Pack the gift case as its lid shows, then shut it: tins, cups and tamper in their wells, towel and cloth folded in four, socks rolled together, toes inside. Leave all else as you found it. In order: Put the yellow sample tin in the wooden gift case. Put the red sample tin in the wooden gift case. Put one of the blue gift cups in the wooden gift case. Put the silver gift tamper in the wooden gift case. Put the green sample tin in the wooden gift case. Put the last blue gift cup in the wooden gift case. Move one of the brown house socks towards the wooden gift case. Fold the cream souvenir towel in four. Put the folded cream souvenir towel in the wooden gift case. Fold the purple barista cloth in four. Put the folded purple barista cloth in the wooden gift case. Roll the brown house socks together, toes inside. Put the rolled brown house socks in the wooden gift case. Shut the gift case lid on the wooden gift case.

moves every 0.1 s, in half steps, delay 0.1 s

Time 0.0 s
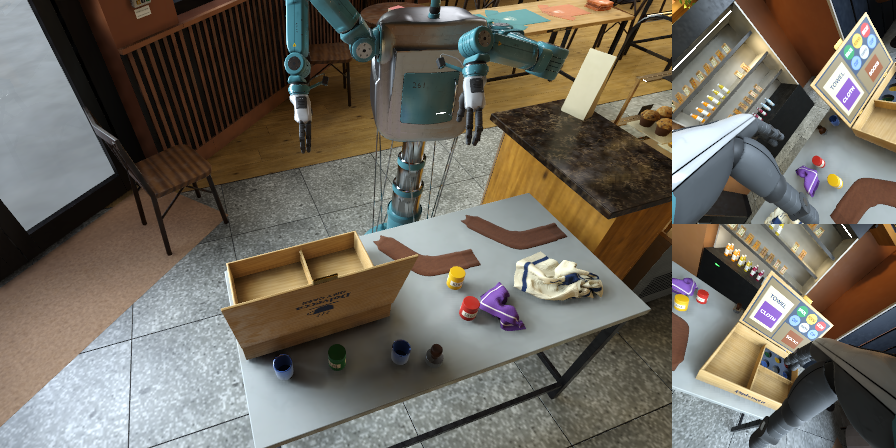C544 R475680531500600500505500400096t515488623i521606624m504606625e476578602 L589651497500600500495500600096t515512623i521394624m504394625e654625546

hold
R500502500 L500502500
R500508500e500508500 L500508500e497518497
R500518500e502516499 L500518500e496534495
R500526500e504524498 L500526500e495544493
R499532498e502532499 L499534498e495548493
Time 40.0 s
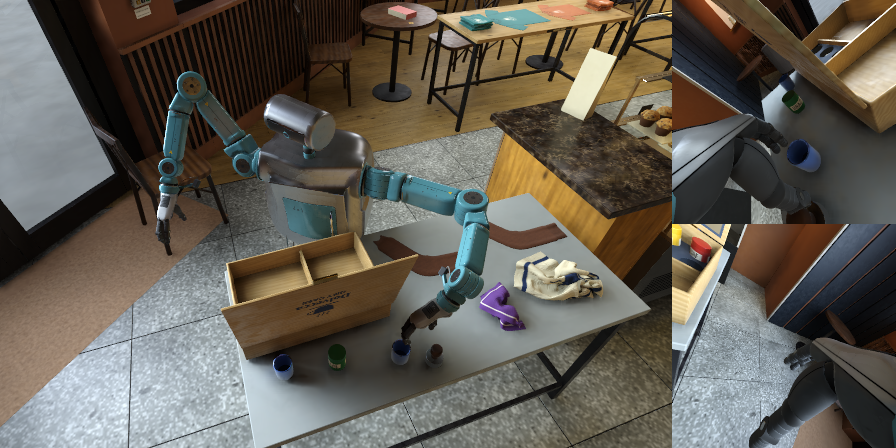C544 R353755503500600500472500404096t515488623i521606624m504606625e379654570 L556761402500600500590499543069t515495624i521411625m504411625e602709478

L451522481
L469526487500502500500
L484524493
L493516499
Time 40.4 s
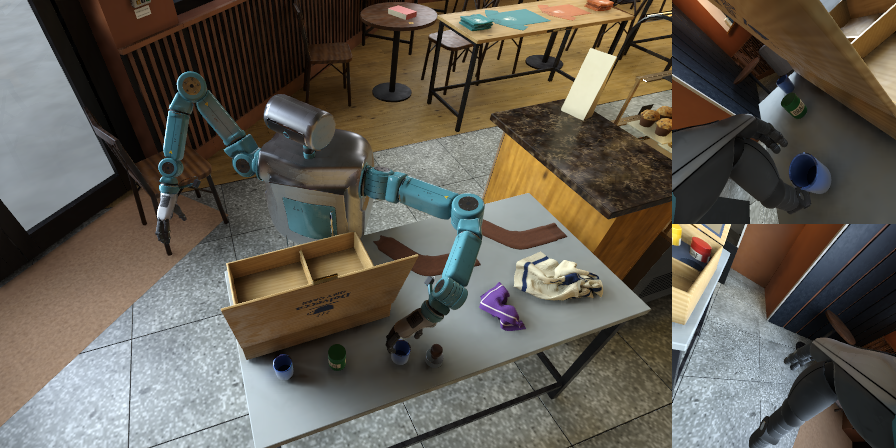C544 R353755503500600500472500404096t515488623i521606624m504606625e379654570 L547766398500600500592500540069t515495624i521411625m504411625e597707470

L498508501
hold
hold
L500506500
L498514501
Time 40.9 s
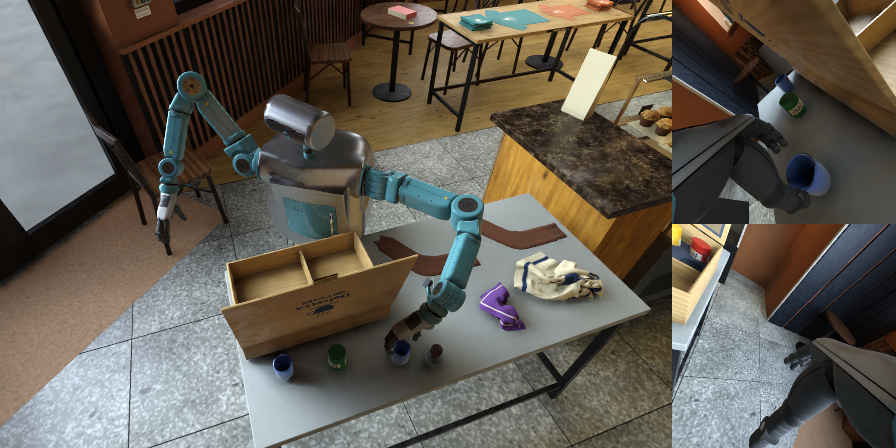C544 R353755503500600500472500404096t515488623i521606624m504606625e379654570 L547768398500600500592500540069t515495624i521411625m504411625e596707469

L497522499
L497528499
L497528499
L500526500
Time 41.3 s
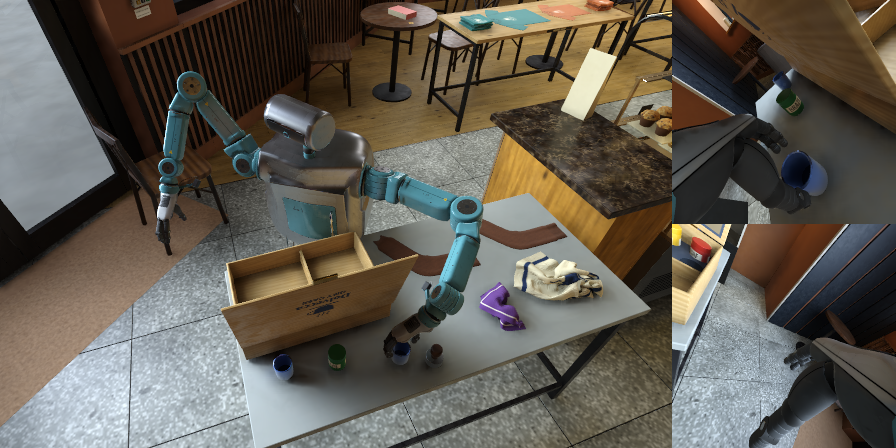C544 R353755503500600500472500404096t515488623i521606624m504606625e379654570 L546771398500600500592500540069t515495624i521411625m504411625e596709469

L500520500
L500516500
hold
hold
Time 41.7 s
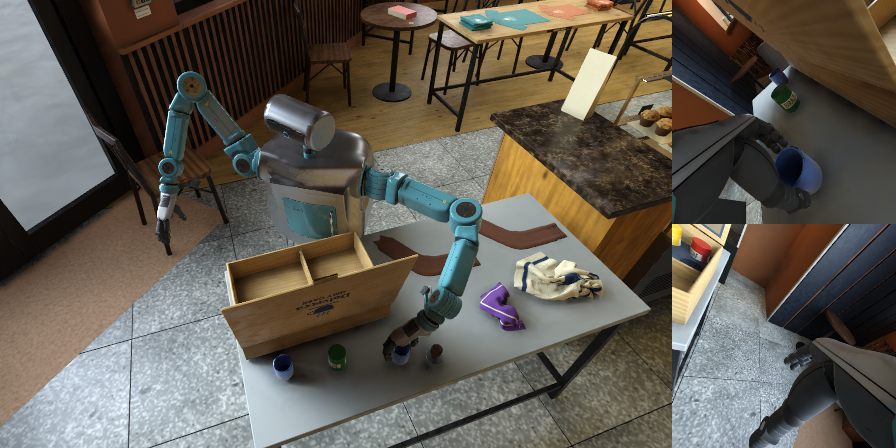C544 R353755503500600500472500404096t515488623i521606624m504606625e379654570 L546776398500600500592500540069t515495624i521411625m504411625e595710468

hold
Lt500493500i500507500m500506500
Lt500488500i500512500m500511500
Lt500487500i500513500m500512500
Lt500499500i500502500m500504500
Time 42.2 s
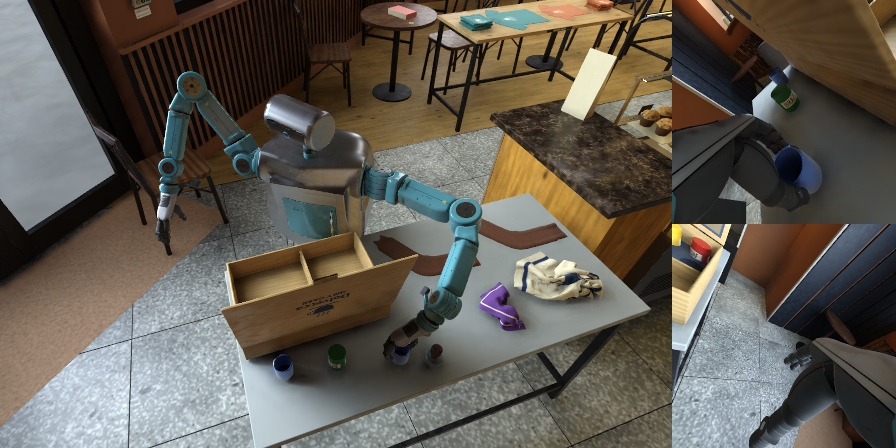C544 R353755503500600500472500404096t515488623i521606624m504606625e379654570 L546777398500600500592500540058t515490624i521417625m504416625e595710468

Lt501498500i499500500m500497500
Lt501492499i499504500m500497500
Lt501486498i499508499m500501499
Li500508499
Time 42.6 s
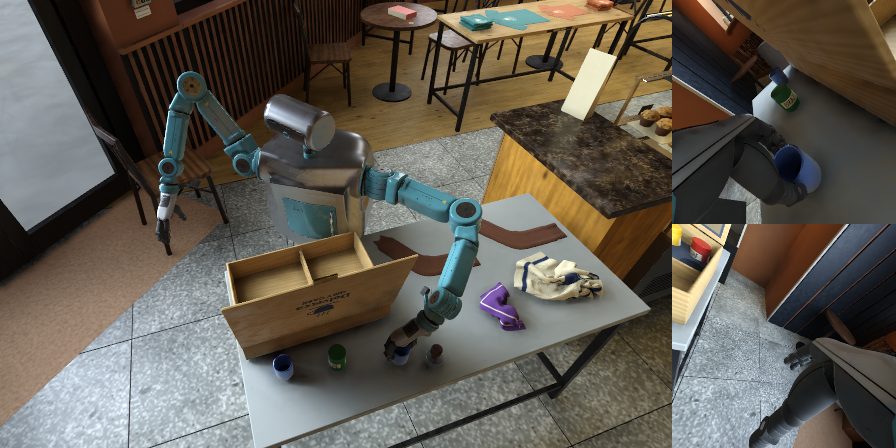C544 R353755503500600500472500404096t515488623i521606624m504606625e379654570 L546777398500600500592500540051t515486624i521420625m504419625e595710468

Lt501485498i500513498m500507499
hold
hold
Lt501485498m500504500
hold
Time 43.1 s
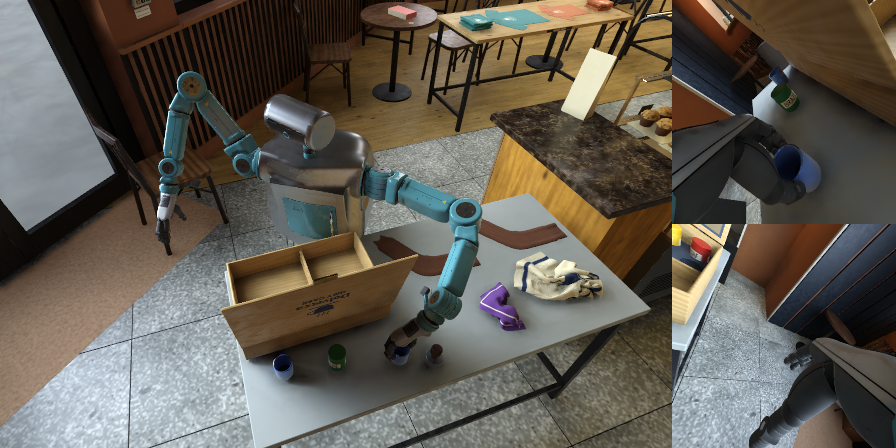C544 R353755503500600500472500404096t515488623i521606624m504606625e379654570 L546777398500600500592500540048t515484624i521421625m504422625e595710468

L500496500
L500488500
L500472500
L500452500e505484507
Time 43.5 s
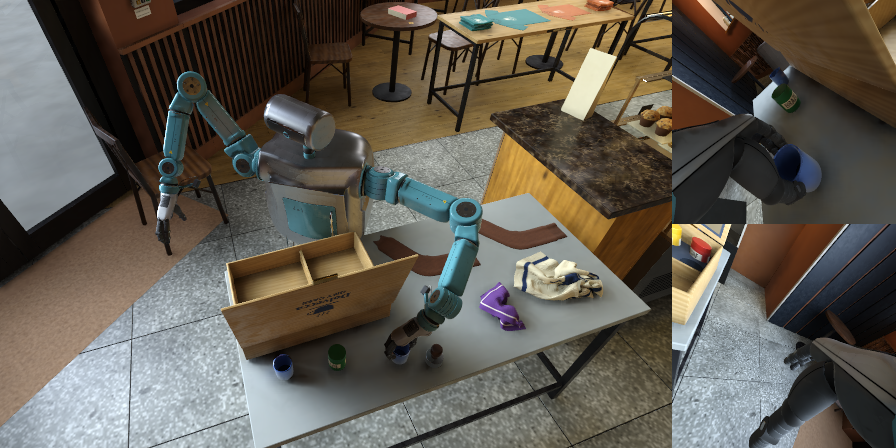C544 R353755503500600500472500404096t515488623i521606624m504606625e379654570 L546776398500600500592500540048t515484624i521421625m504422625e596710468

L505442502e506480510
L513438505
L529442514500498500500
L553448524500494500500
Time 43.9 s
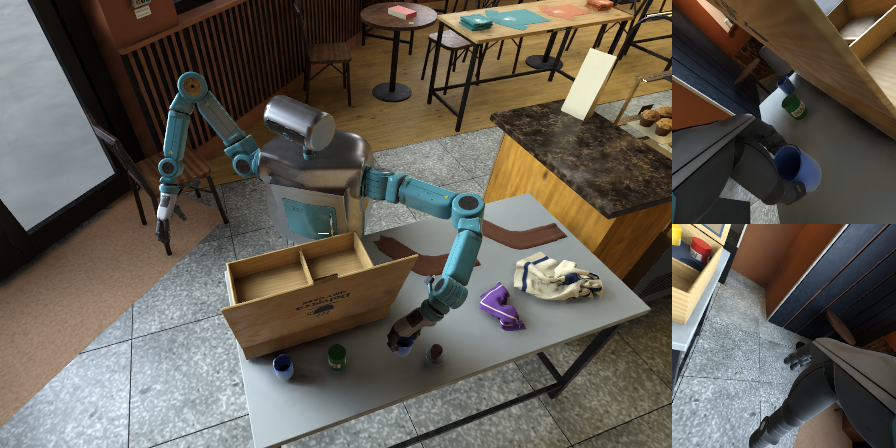C544 R353755503500600500472500404096t515488623i521606624m504606625e379654570 L548763398500600500591500540048t515484624i521421625m504422625e597707470

L568454533500494500500
L572458539500494500500
L565466553502492499500
L552476569502490499500
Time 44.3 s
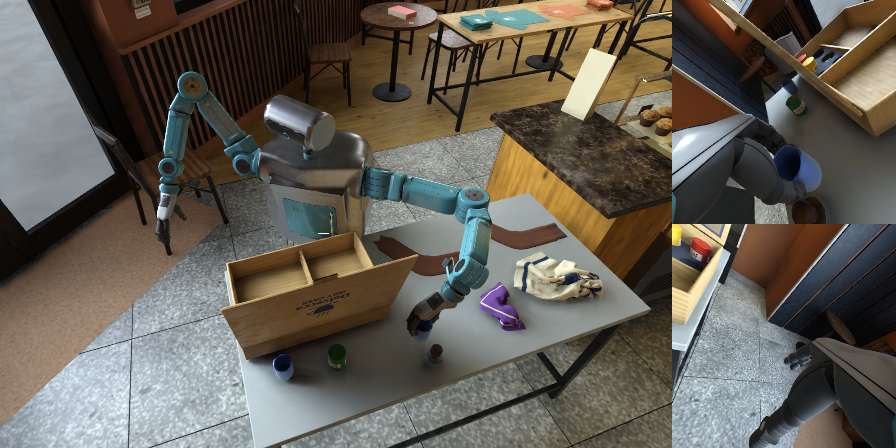C544 R353755503500600500472500404096t515488623i521606624m504606625e379654570 L561754405500600499590500544048t515484624i521421625m504422625e603710481

L536482582500488500500
L524486590500488500500
L508490592
L485494590
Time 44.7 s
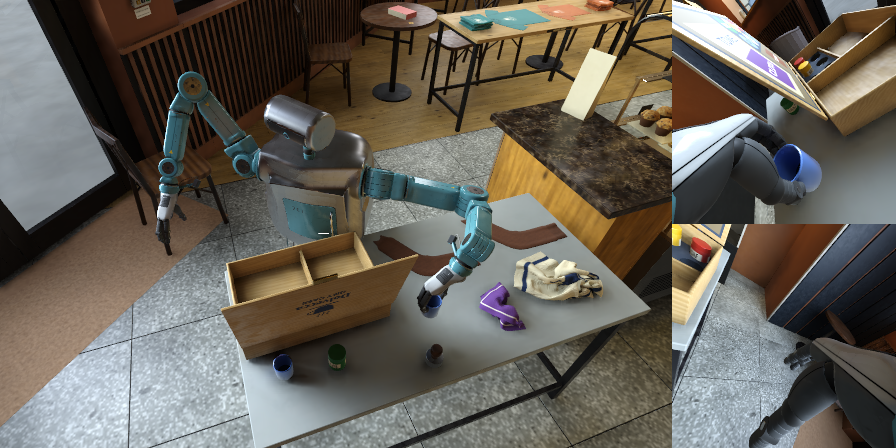C544 R353755503500600500472500404096t515488623i521606624m504606625e379654570 L570750424500600499585500552048t515484624i521421625m504422625e609720498

L467496589503502501500
L456496587503506501500e496534549
L444496573503508501500e496526532
L433498552e498508512
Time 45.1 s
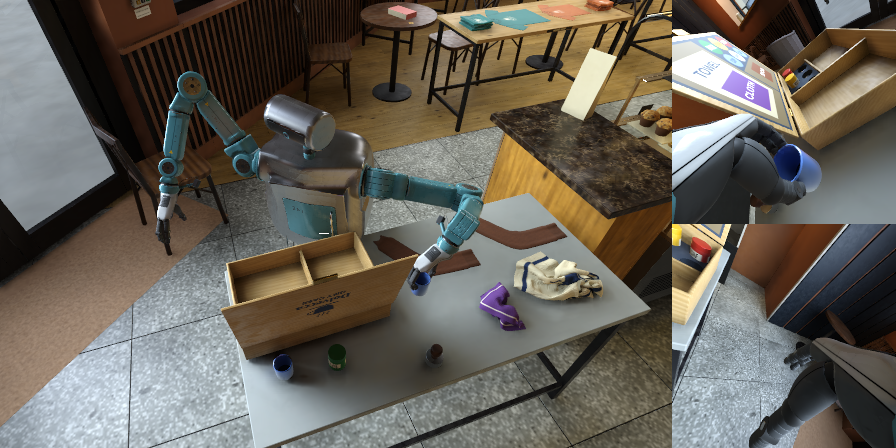C544 R353755503500600500472500404096t515488623i521606624m504606625e379654570 L563749443500600499586500551048t515484624i521421625m504422625e610729511

L421502524503504501500e503490486
L412500497e503470455
L405500481500502500500e503454434
L403500475e498444421
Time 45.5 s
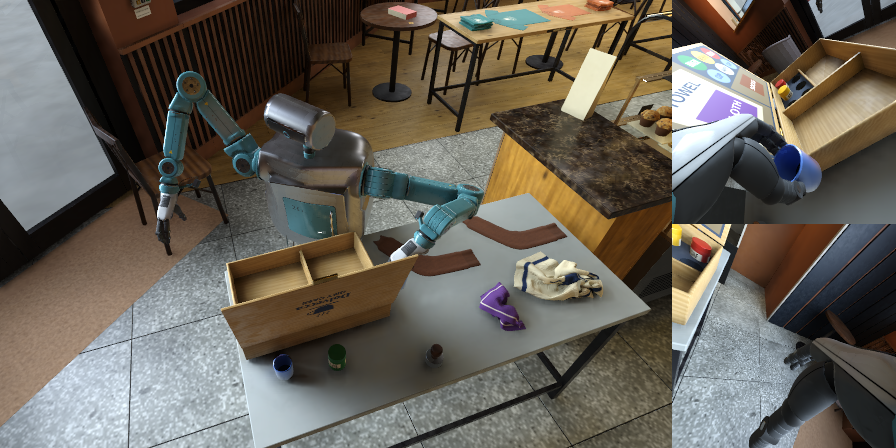C544 R353755503500600500472500404096t515488623i521606624m504606625e378654570 L545749446501600500587499549048t515484624i521421625m504422625e610727508

L402502473
L402500471
L402500473499500503500
L403502475499498503500
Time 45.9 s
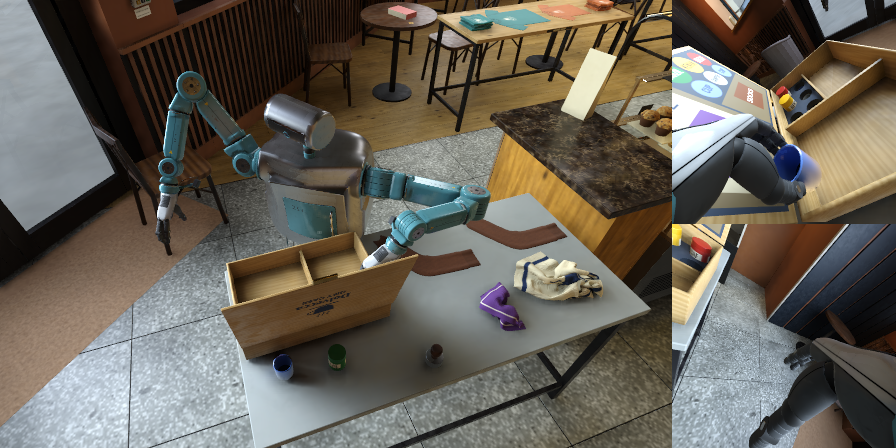C544 R353755503500600500472500404096t515488623i521606624m504606625e378654570 L525749441501600500588499548048t515484624i521421625m504422625e607714490

L405504479499492503500
L408504486499486503500
L412504495500476500500e436446423
L414504501500468500500e426442426
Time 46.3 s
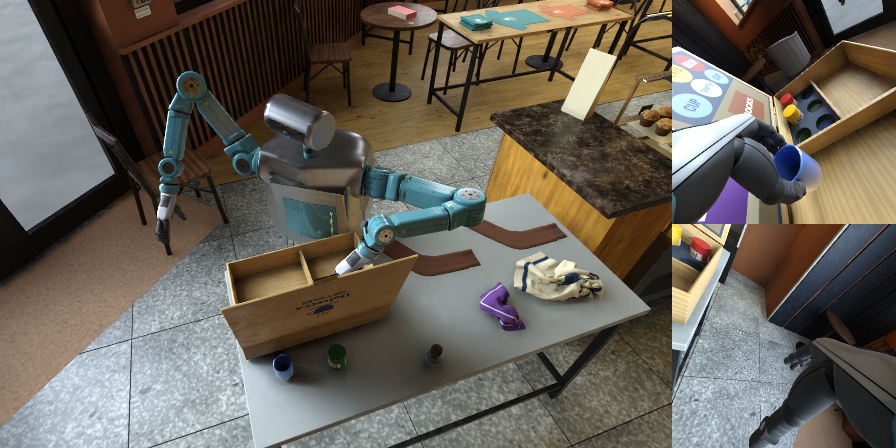C544 R353755503500600500472500404096t515488623i521606624m504606625e378654570 L505750437500600500584500555048t515484624i521421625m504422625e597702471

L414504505498466501500e412448428
L415504509499464503500e399452433
L418508510499464503500e392462438
L421512509501464502500e389472446
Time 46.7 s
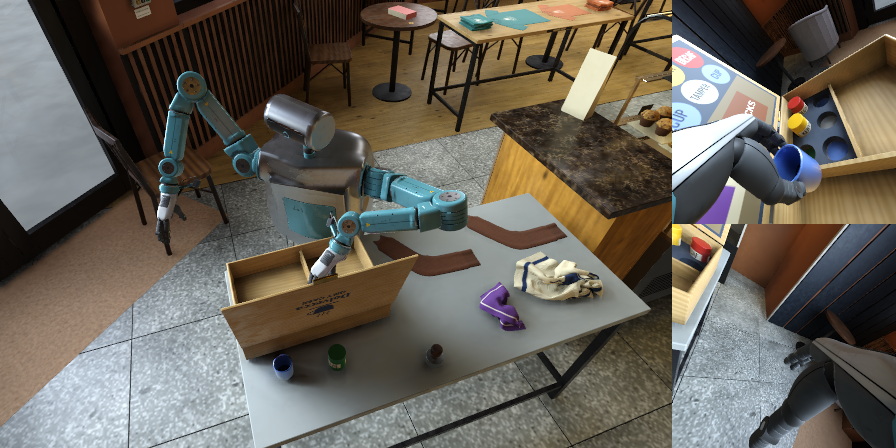C544 R353755503500600500472500404096t515488623i521606624m504606625e379654570 L487751439501600500567500574048t515484624i521421625m504422625e578690456

L430520509501464502500
L444532510500466500500
L459538510498472501500
L473540507499480503500
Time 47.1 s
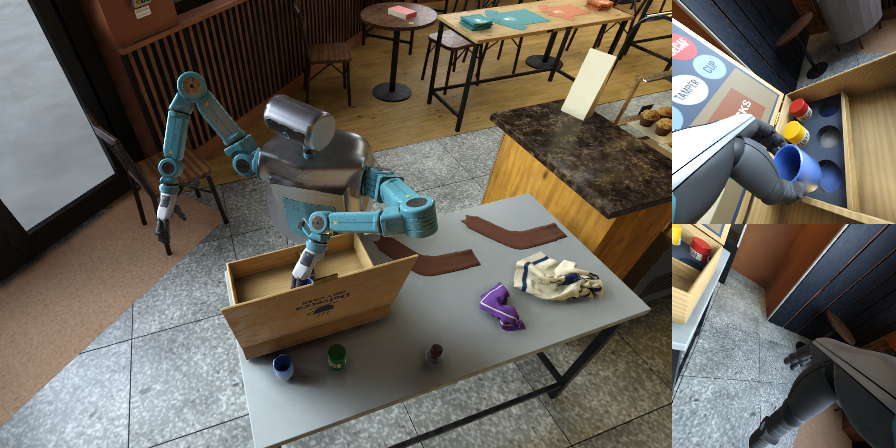C544 R353755503500600500472500404096t515488623i521606624m504606625e379654570 L474756441501600500549499587048t515484624i521421625m504422625e555687446

L486536503501488502500
L496532502
L500526500
L500518500
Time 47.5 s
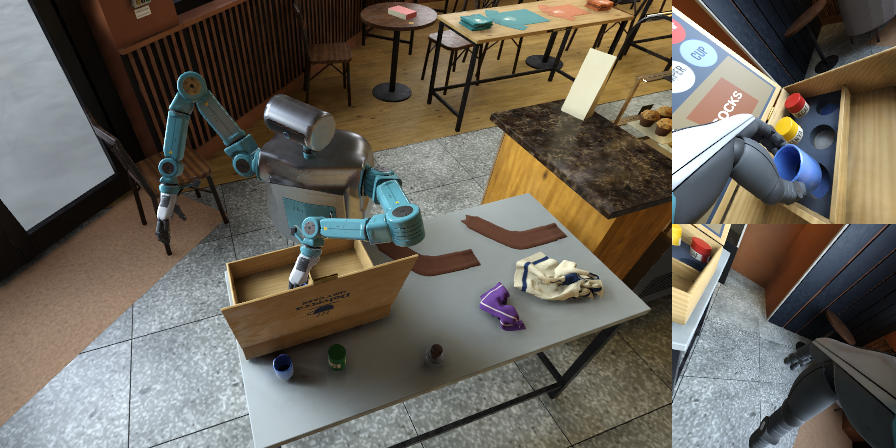C544 R353755503500600500472500404096t515488623i521606624m504606625e379654570 L470764442500600500540500592048t515484624i521421625m504422625e546691442

L500508500
hold
hold
L500500500
hold
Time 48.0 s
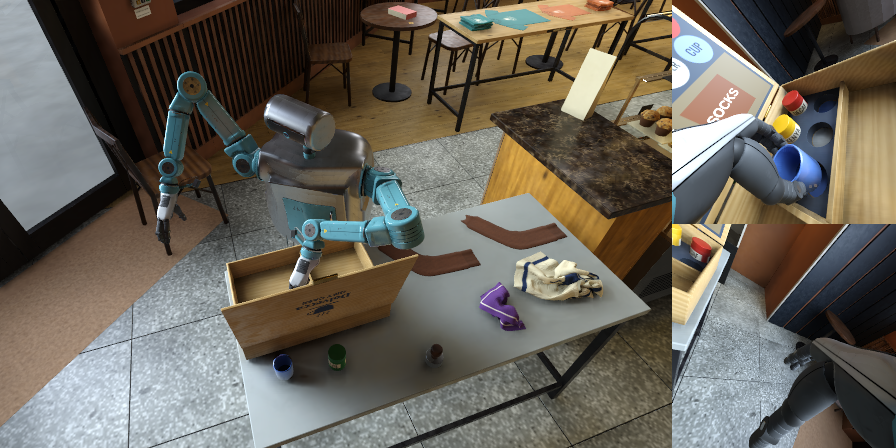C544 R353755503500600500472500404096t515488623i521606624m504606625e379654570 L470766442500600500540500592048t515484624i521421625m504422625e546693442

hold
L501500502
L501504502
L503508503501498502500
L503512503e502500499
L503514501
